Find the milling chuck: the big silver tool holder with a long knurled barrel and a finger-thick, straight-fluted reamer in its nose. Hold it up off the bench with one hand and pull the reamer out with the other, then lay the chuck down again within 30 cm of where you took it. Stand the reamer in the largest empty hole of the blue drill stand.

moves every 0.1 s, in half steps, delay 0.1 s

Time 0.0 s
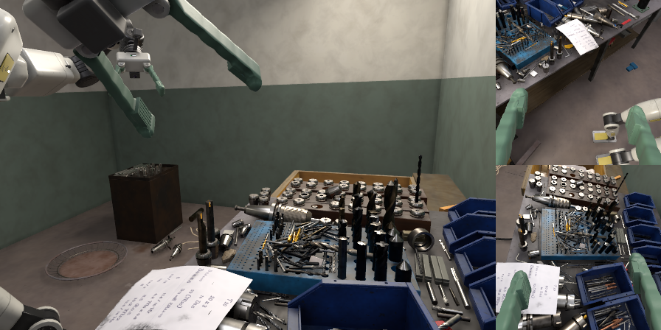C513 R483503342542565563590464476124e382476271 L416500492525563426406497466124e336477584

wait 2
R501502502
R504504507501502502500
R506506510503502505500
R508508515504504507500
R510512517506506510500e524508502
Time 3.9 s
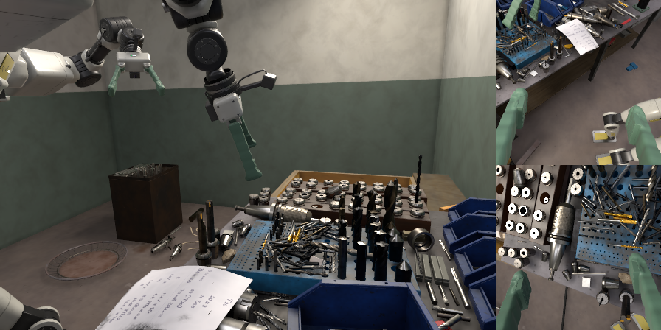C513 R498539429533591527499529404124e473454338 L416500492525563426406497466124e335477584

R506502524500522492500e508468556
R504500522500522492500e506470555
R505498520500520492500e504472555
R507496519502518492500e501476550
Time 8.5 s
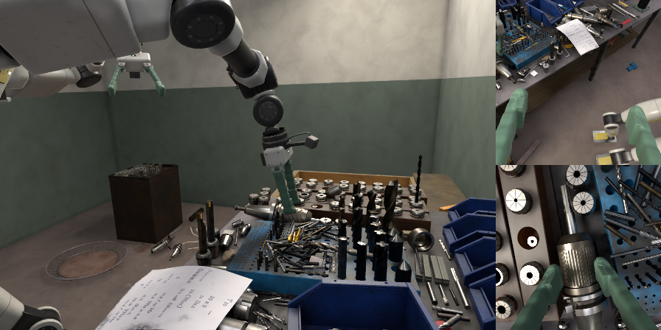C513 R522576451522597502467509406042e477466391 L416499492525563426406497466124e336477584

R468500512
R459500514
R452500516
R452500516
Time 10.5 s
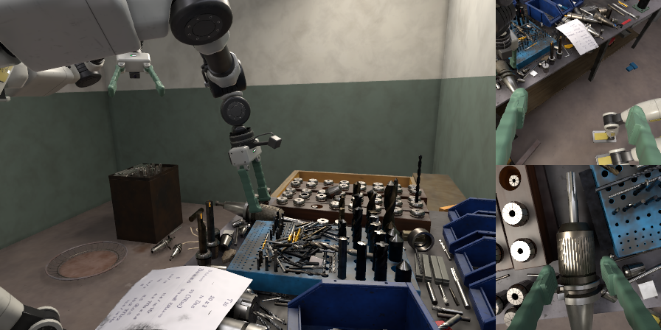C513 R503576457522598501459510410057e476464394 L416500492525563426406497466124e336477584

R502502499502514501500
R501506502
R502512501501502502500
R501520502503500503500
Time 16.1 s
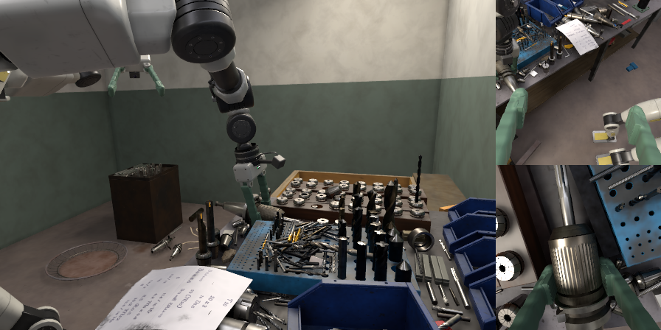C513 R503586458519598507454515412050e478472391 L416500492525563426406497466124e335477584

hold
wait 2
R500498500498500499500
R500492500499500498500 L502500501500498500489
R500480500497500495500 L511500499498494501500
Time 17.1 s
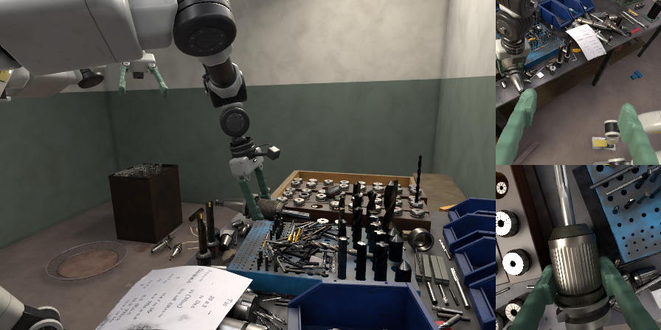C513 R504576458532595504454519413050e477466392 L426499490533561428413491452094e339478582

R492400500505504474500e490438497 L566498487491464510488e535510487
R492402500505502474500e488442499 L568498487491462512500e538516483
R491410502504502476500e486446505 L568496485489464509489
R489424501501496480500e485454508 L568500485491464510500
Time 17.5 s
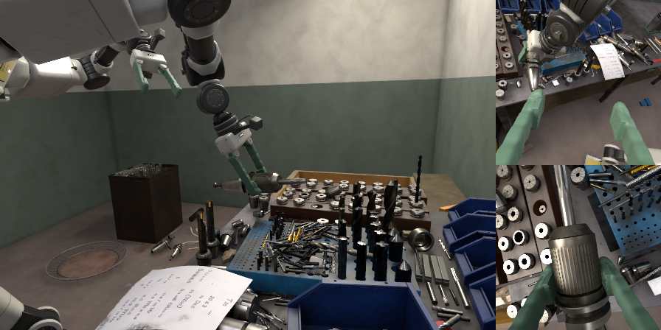C513 R502558458550587505457530415050e475455393 L441499487546559434429479432076e347480579

R491432504499486481500e487458503 L568498487491462510489
R493444504494476484500e488462499 L568498485491462510500
R492452506491470487500e492470492 L570498486491462510488
R490460508490468491500e493472488 L570498486491464510500
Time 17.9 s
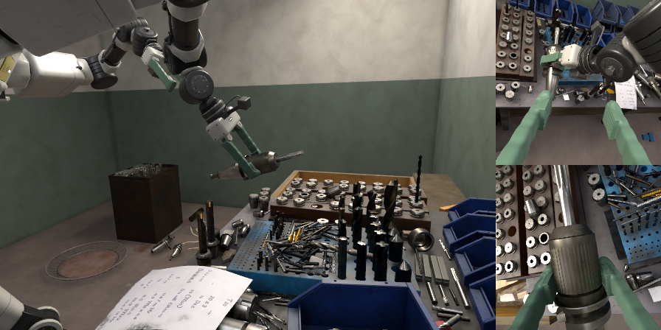C513 R501549459558581510475529408050e472447393 L455499485557559443450470419059e358479573

R490460506489468493500e493474486 L568498487489464509488
R488462505488466492500e495474480 L568498487491462510500
R488460507490464491500e496478478 L568498487491462510489
R488462507490466491500e496478478 L566498487492462508500
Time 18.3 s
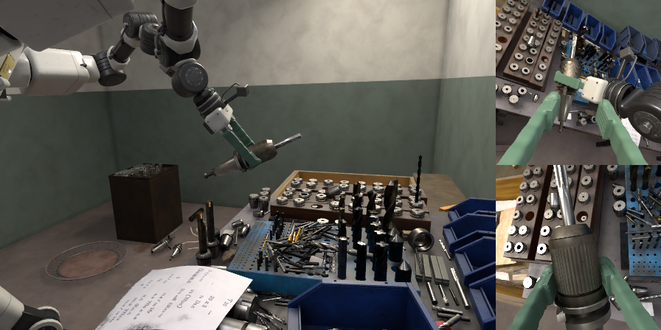C513 R500543461560578518502521402050e472443389 L470499482566560455476460412040e370476565

R490462506490466491500e494476478 L566500487492464508495
R490462508488466491500e494476476 L566500487492466508500
R488462507488466492500e497482472 L564504486492468508500
R488462507489466493500e503496466 L558512485494474507500
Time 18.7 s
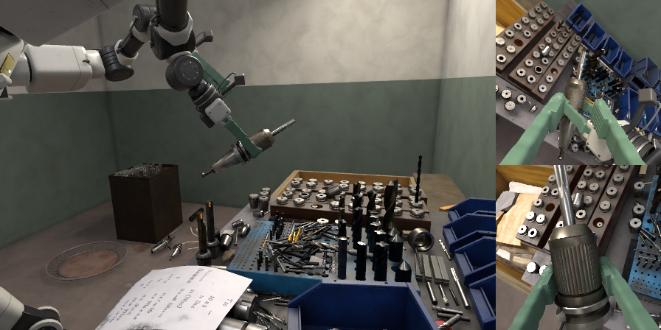C513 R498538463560576526528511405050e471439384 L485500479571563468501453412035e381472554

R488464505490468491500e508506461 L554520485497482505500
R491470504491472494500e504504468 L545526485498490501500
R490474506493478496500e500496477 L537526487
R493478504497486497500e497494487 L523522490
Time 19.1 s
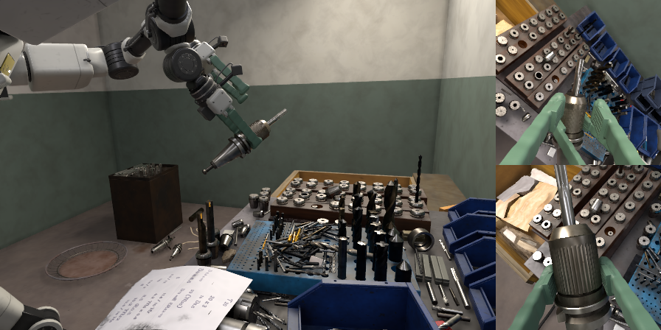C513 R497533464557575533548502412050e473440377 L496505476572564472510451413035e387473546

R493482502499494498500e497494495 L515514492
Re496494499
L501502498
hold
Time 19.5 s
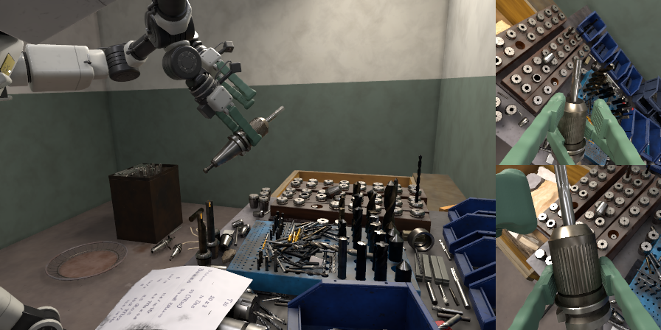C513 R497532464558574535551501414050e473440377 L498507475572564472510451413035e388475544

hold
R494488498498498501500
hold
R496488499500500500500
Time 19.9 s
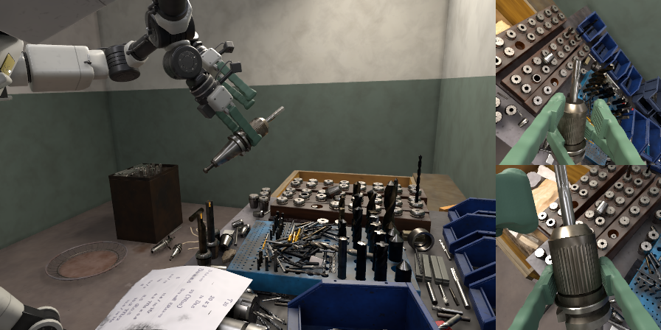C513 R497532464557575534551500414050e473440376 L498508475572564472510451413035e388475544

hold
hold
R495488497
hold
L494496498
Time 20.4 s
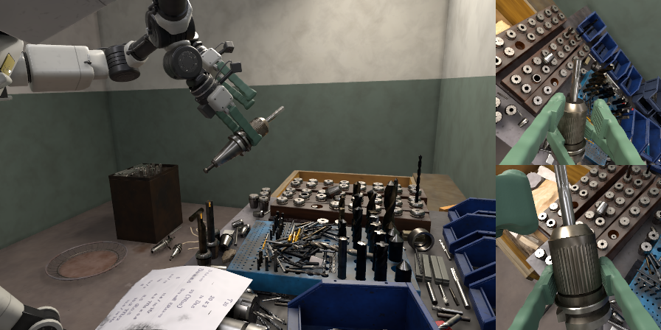C513 R497532464557574534551501414050e473440376 L498508476572564472510451413035e388475544

L494494498
hold
hold
hold
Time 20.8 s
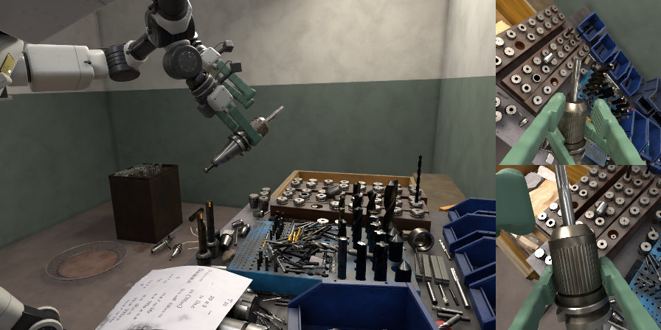C513 R497532464557574535551501414050e473440376 L498507475572564472510451413035e388475544

L503504497499500502500
L512512495498500506500
L525524492496500507500
L536530491495502509500
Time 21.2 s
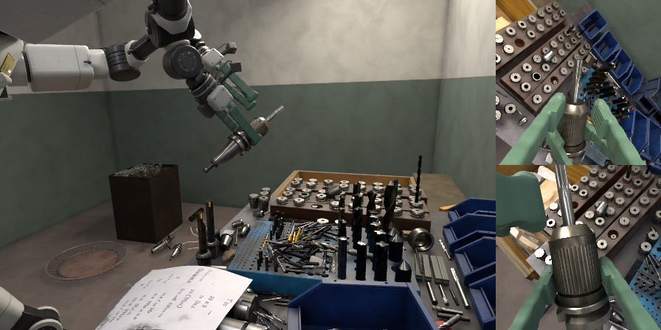C513 R497532464557574534551501414050e473440376 L501510475570566471511450414035e390475541

L538534490495502509500
L534530490496502507500
L525526490497500505500
L519518491
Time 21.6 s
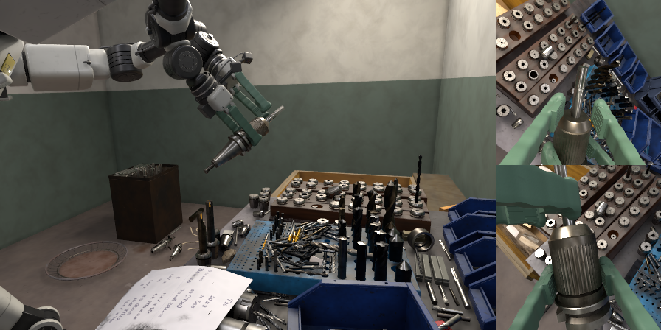C513 R497532464557574534551501414050e473440376 L509517473565569468513448415035e395476532

L510512492
L505506497
hold
hold
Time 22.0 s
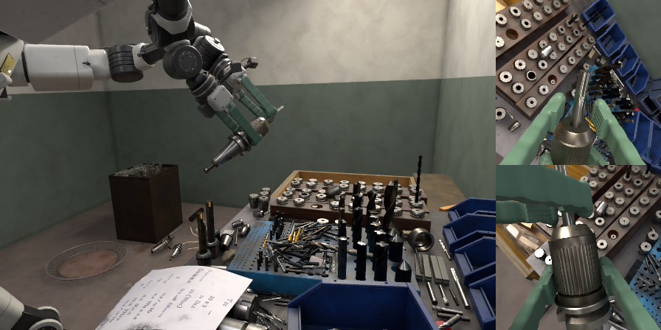C513 R497532464557574535551501414050e473440376 L511519472565569468514448415035e396476530

L496498499500500500465
hold
hold
hold
hold
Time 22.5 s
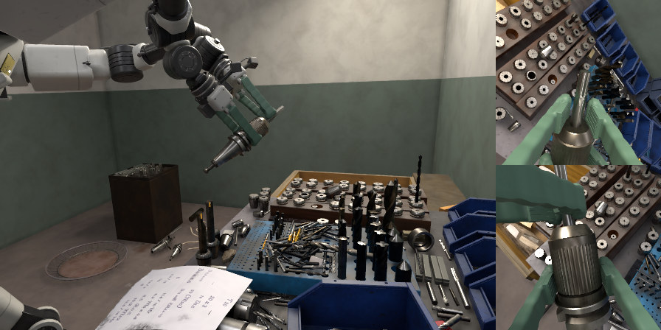C513 R497532464557574535551501414050e473440376 L511519472565569468514448415013e396476530

hold
hold
hold
hold
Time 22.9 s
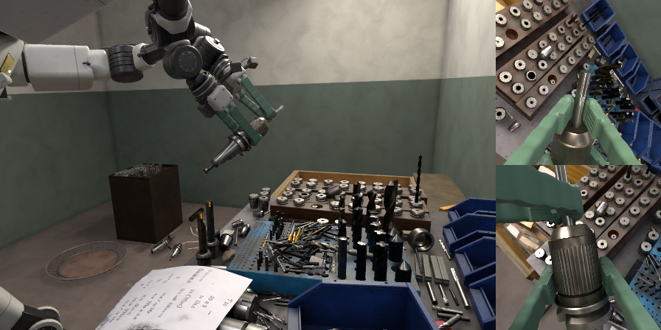C513 R497532464557574535551501414050e473440376 L511519472565569468513448415012e396476530

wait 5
R494490498 L498496499
R492492498 L502494501
R489494495 L503492503
R485496494e497494505 L507488506
R482498491e497496505 L512486509
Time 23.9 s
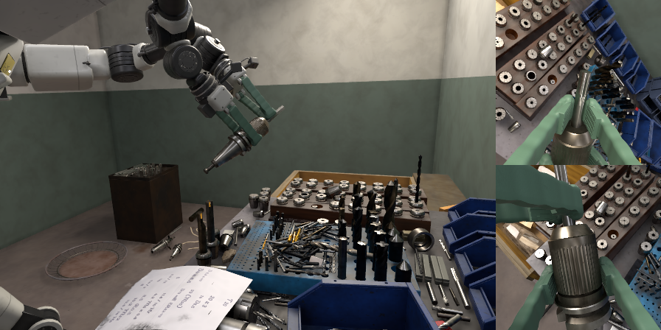C513 R497532464557574534550501414050e473440376 L511519472565569468513449415012e396476530

R478500490e497496505 L517482513
R474504489e497496505 L521480516
R470506488e496494507 L524476519
R465510484e498498508 L527474522
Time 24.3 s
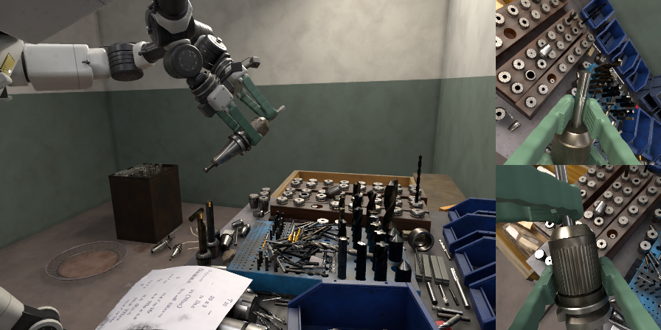C513 R497532464557574534549502413050e473440376 L512519471563570467512449415012e397475528

R467506485e498500506 L520480518
R485492494e498496501 L509490505
R488496492e498498501 L507490506
R488496492e496492501 L509490506
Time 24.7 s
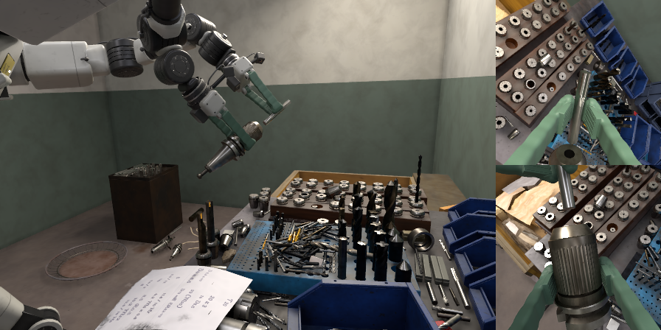C513 R493535462558574535551501414050e473440377 L517515475565569468514448415012e398471525

R488498492e496492501 L507492506
R489494495e498496501 L507488504
R487494494e497498503 L505490503
Re498498499 L503494503
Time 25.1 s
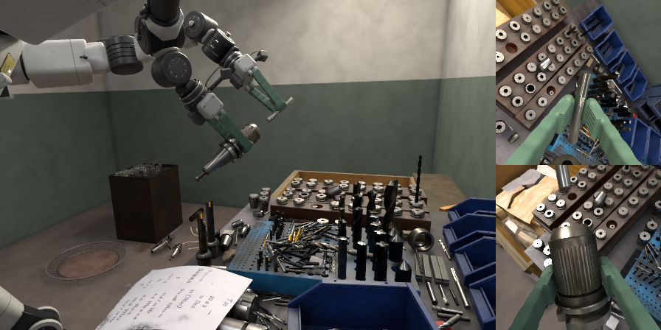C513 R491536461558574535551501414050e473441378 L519514476565569468514448415012e399470522

R493490496e496494501 L501496502
Re497492497
hold
hold
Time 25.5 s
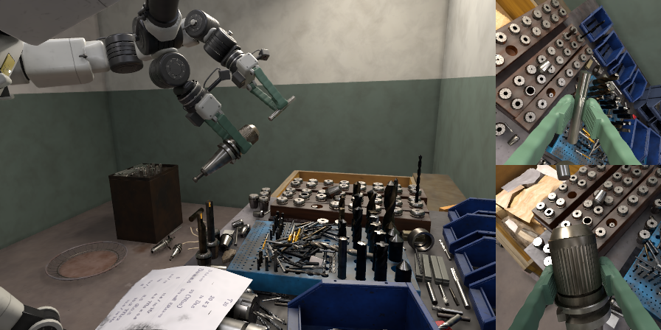C513 R490536461557574535551501414050e473440378 L520513477565569468514448415012e399469522

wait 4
R494488498
hold
hold
hold
R497492497501504502500e497498505 L489498503
R499496496503508505500e495498509 L477496508
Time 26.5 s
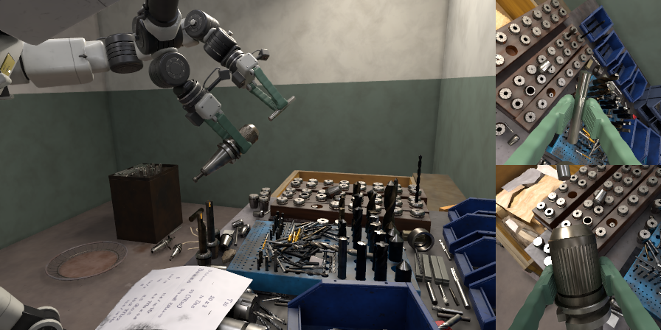C513 R490536461557574535551501414050e473441378 L520514477565569468514448415012e398470523

R503500497505516505500 L463496515
R505502497508522508500 L451498522
R507508498509528511500e495502526 L439498525
R509510496509534511500e496504530 L437498525
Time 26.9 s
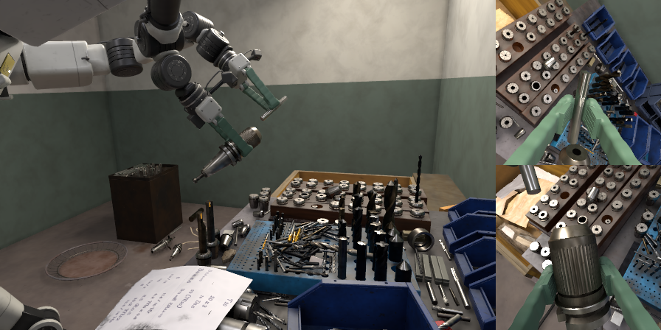C513 R492539460558575530538508408050e473442382 L511514480565569469514449415012e393473536

R512510495511536511500e499512527 L449498521
R512510495513534512500e499510520 L463498515
R510510492511534511500e499508518 L478498504
R510510494511534511500e499510518 L489498501
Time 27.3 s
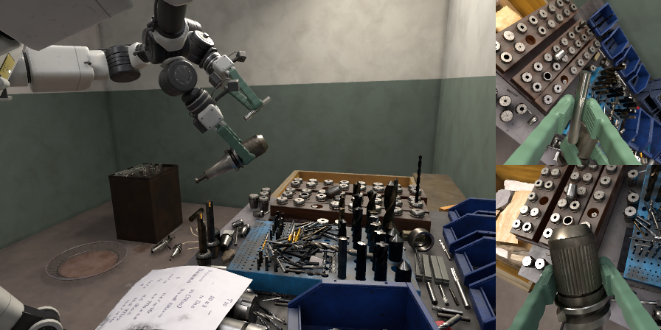C513 R496544460559578521512518402050e473445388 L502513484565569468514448416012e388476544

R510510494514534510500e500512515
R509510496513534512500e501512511
R509508496513534512500e493494517
R509510496513532512500e491490516 L496498499
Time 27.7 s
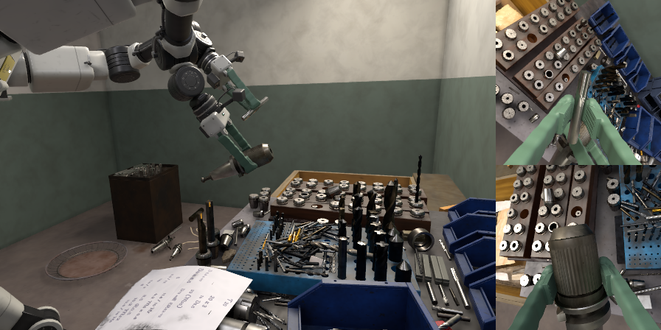C513 R499548459558581513484527405050e473447392 L501513485565569468514448415012e388475544

R509514496511528513500e498502508
R507524496508524517500e506520502
R505536497505516520500e512532495
R502548499502508523500
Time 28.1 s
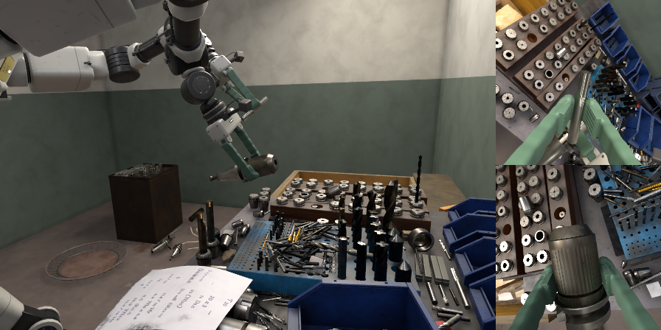C513 R502557458550587506460529413050e474452393 L501514485565569468514448415012e388476544

R502558499500500525500
R500562500499496527500
R498560501499494527500
R498552501500496525500
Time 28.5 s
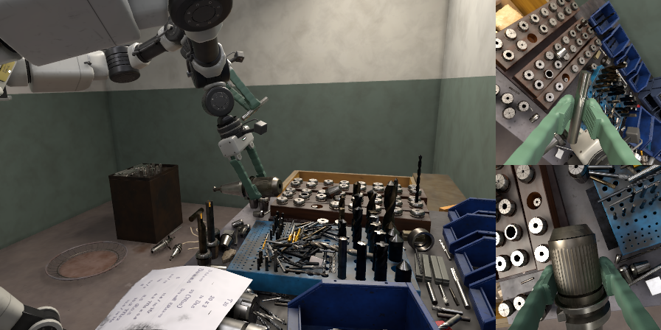C513 R503571458534594505457520412050e477463391 L501514485565569468514448415012e388476544

R498542501501496521500
R498532501502496517500
R498520501503498511500
R496512499504500507500
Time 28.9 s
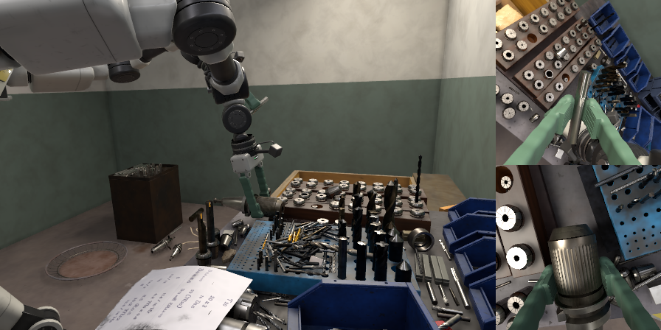C513 R503582458520598505457514411050e478470391 L501514485565569468514448415012e388476544

R496504499504500507500
R496498499505498505500
R498490499503500503500
R496490499501500502500
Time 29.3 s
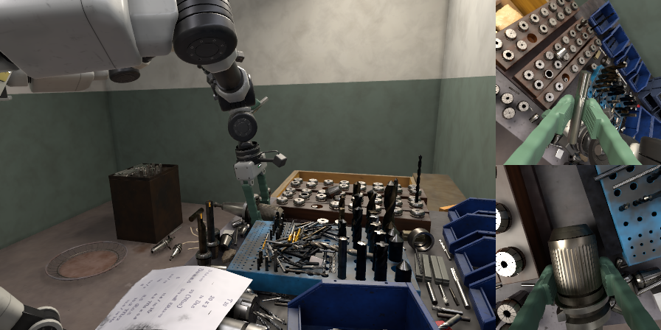C513 R503586458517598508457514411050e478472390 L501514485565569468514448415012e388476544

hold
hold
hold
R498498499500500500510
R498498499500500500505
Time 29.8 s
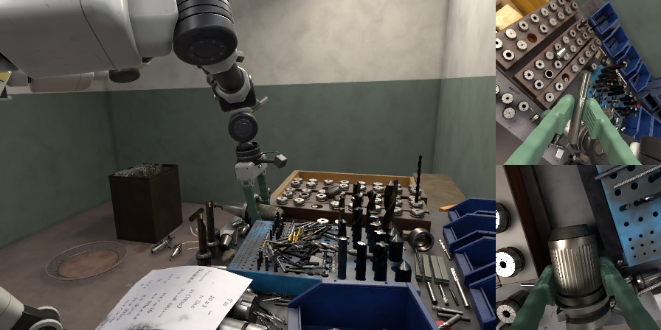C513 R503586459517598508457514411051e478473390 L501513485565569468514448415012e388476544

hold
hold
hold
hold
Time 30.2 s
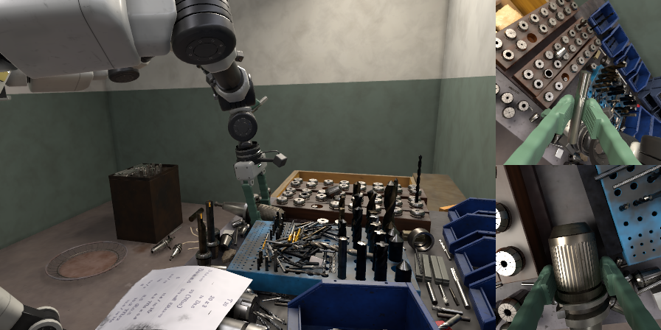C513 R503585459517598508457514411055e478472390 L501513485565569468514448415012e388476544

R499500498
R499496498
R497486497498502499513
R494474498495502497500e495476511
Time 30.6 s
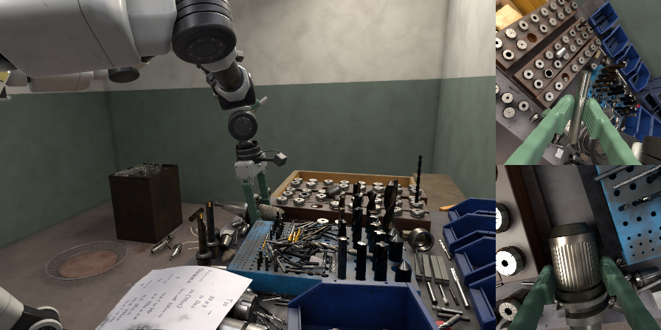C513 R503584458517598507457514411055e478472390 L501513485565569468514448415012e388476544

R485468500491502494500e492472523
R475470508489502493500e488472538
R463480515489502495500e485482548
R451490522493502496500
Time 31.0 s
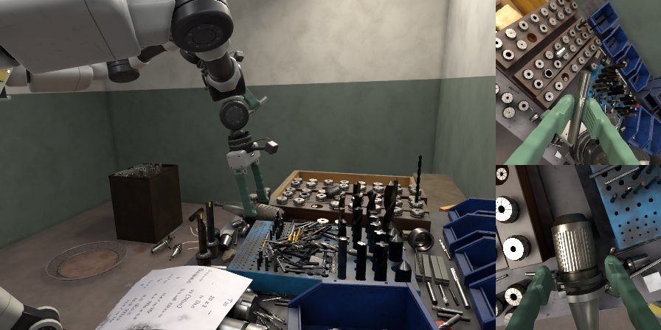C513 R498578460521598500456510411068e476466397 L501514484565569468514448415012e388476544

R450500526
R454512523
R466514518498500501479
R480514511
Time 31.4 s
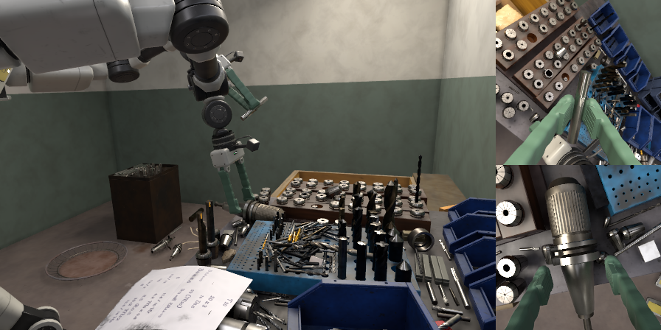C513 R488579465522597499456509411068e474467403 L501513484565569468514448415012e388476544

R492508506500500500500
R500504500
R507500496500498500500
R515500492500496500500
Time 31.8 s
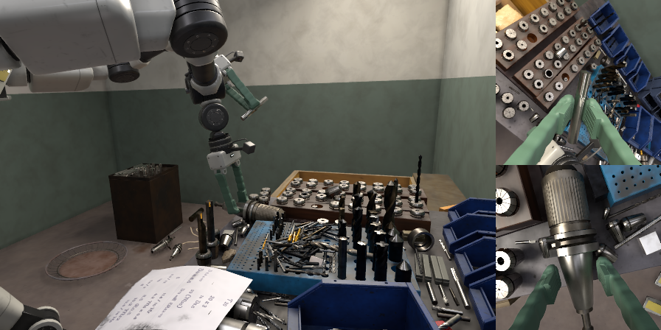C513 R488581465522597499456509411047e473468404 L501513485565569468514448415012e388476544

R525500486500494500500
R534500480499492502500
R543500478498492499500
R544502477498492499500
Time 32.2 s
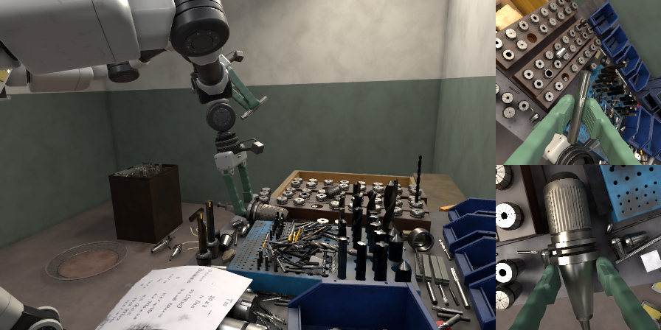C513 R494580462522598499461508408047e475468400 L501513485565569468514448415012e388476544

R536502481500492500500
R529502483500494500500
R534502482
hold
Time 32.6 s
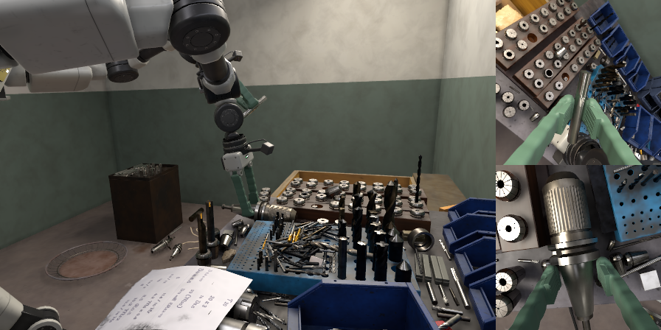C513 R496580460520598501467508406047e476468396 L500513485565569468513448415012e388476544

hold
R533502486497506495500
hold
hold
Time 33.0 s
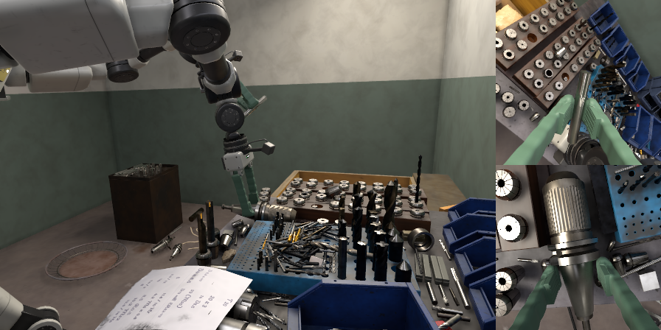C513 R496580460519598501468507406047e476468396 L500513485565569468513448415012e388476544

R526502488497506495497
R517502490e498496508
R506502493499504496500e498494506
R497502495e498496506
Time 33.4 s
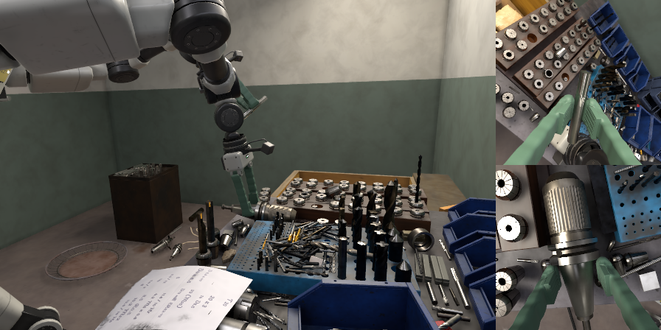C513 R496580460521598501468508406044e476467397 L501513485565569468514448415012e388476544

R494504492499502498500
R494504492
R502500492
R510500492 L500498500
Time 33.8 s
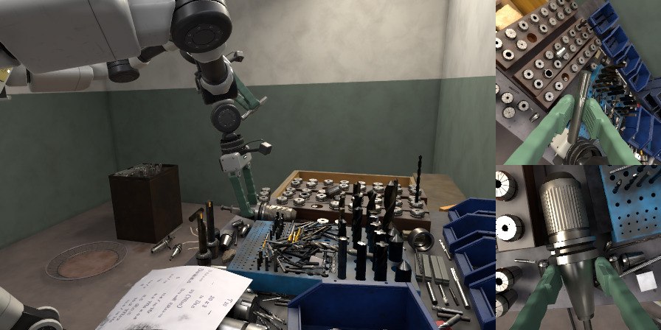C513 R496581459522598500467508406044e476467397 L501513485565569468514448415012e388476544

R517502492
R516502494
R510502494
R507502498
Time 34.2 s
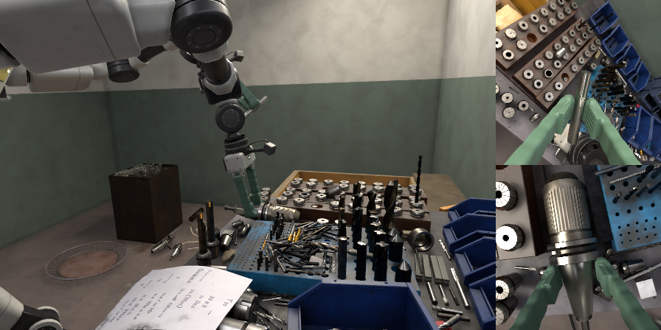C513 R499581458522598500467508406044e476467396 L501513484565569468514448415012e388476544

hold
hold
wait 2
L500500500
hold
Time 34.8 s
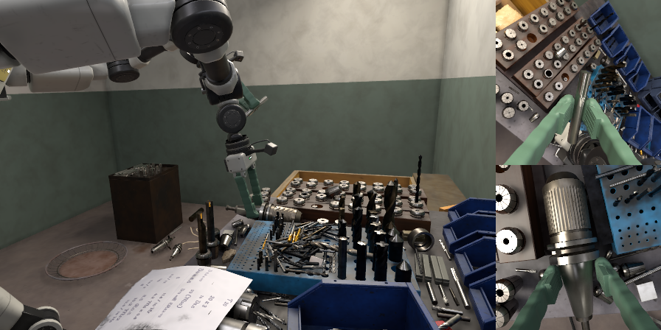C513 R499581458522598500467508406044e476467396 L501513484565569468514448415012e388476544

R500502500
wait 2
R498496501
R493490502
R488476505501500496500
R486460507503502490500
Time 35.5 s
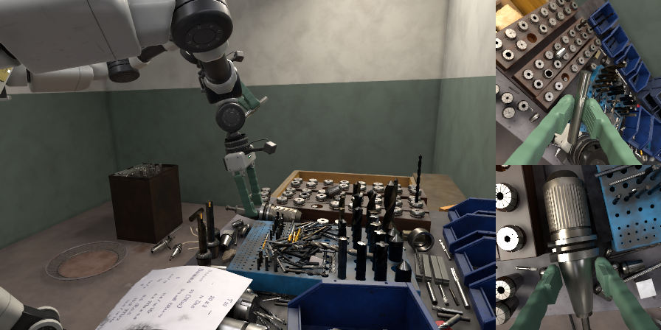C513 R498579458523597500467508406044e476466395 L501513484565569468514448415012e388476544

R486440507508502486500 L499500498
R486426505513502483500e497446472 L498502491502502499500
R490416497517498482500e501446451 L498506477508508494500
R494414484521492483497e504450424 L498510462511512491500
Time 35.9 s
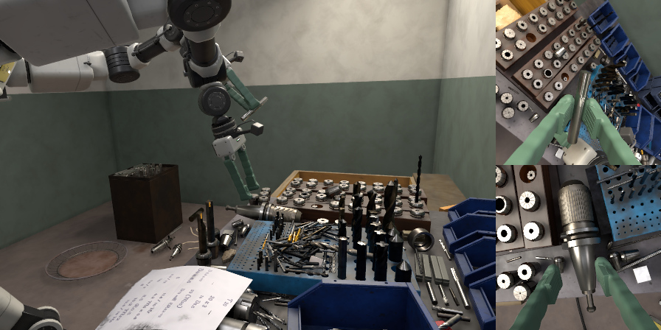C513 R495564459535593509468521407044e476456389 L501514482565569468510450414012e389476544

R499420466522486487500 L498516446514516485500
R500430446519478493497 L495524432517522482500
R503438435516472496500e492472353 L496524429518522480500
R505444429513470497500 L496522431517522482500
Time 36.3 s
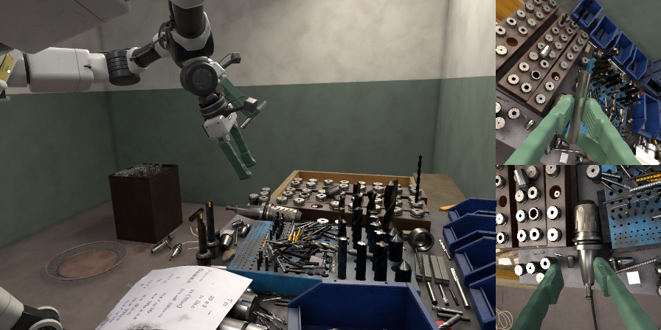C513 R495547449539588528484536408040e476448362 L500519469569564467492461408012e390480541

R505448429511470497500e471494345 L496520431517522482500
R505448427511470497500e461510346 L496520431517522482500
R505448427511468499496 L496522431517522482500
R504448424511468499500 L495524428517524482500
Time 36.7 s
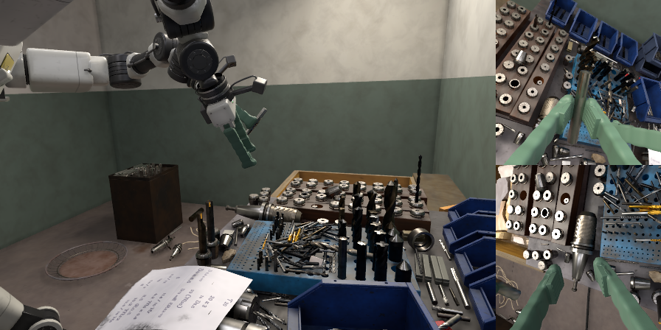C513 R496536433533584544506544410036e468450328 L499523454572560464473476407012e393483537

R506446423511468497500 L495524428518524480500
R505444421511466497500 L493524426520524480500
R504446422511466497500e435570402 L494524424520524479500
R504454433509472498500e452562433 L495524420520526479500
